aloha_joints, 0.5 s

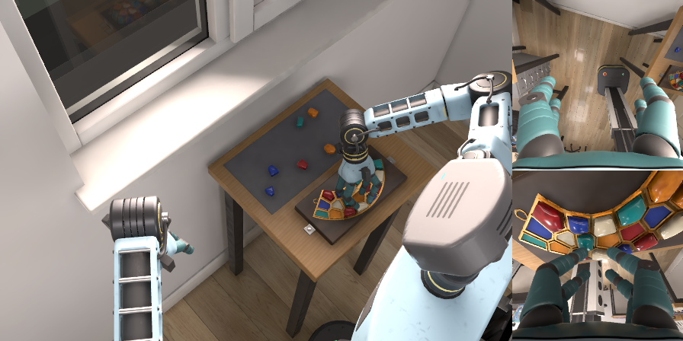R joints 30 75 -62 114 -94 79 -29, 280 -296 57, -36 19 -91, -46 -89 0, 24, tips 18 -20 131, 19 20 132, -19 19 131, -19 -19 131. L joints 124 50 -105 101 -67 97 -41, 456 219 390, 0 0 -100, 0 -100 0, 112, tips 19 66 131, 19 -66 131, -19 -66 131, -19 66 131. Torso joints 794. Base. Camera 131 406 1366, 27 -41 -87, -81 -58 2
[2.159, 0.877, -1.835, 1.756, -1.172, 1.696, -0.716, 1.00, 0.019, 0.066, 0.131, 0.019, -0.066, 0.131, -0.019, -0.066, 0.131, -0.019, 0.066, 0.131, 0.517, 1.316, -1.076, 1.988, -1.633, 1.370, -0.508, 0.22, 0.018, -0.020, 0.131, 0.019, 0.020, 0.132, -0.019, 0.019, 0.131, -0.019, -0.019, 0.131, 0.794, 0.000, 0.000, 0.000]

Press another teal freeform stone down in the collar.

[2.158, 0.875, -1.835, 1.754, -1.172, 1.696, -0.716, 1.00, 0.019, 0.066, 0.131, 0.019, -0.066, 0.131, -0.019, -0.066, 0.131, -0.019, 0.066, 0.131, 0.511, 1.320, -1.079, 1.981, -1.633, 1.364, -0.519, 0.21, 0.019, -0.020, 0.131, 0.019, 0.020, 0.132, -0.019, 0.020, 0.131, -0.019, -0.020, 0.131, 0.794, 0.000, 0.000, 0.000]
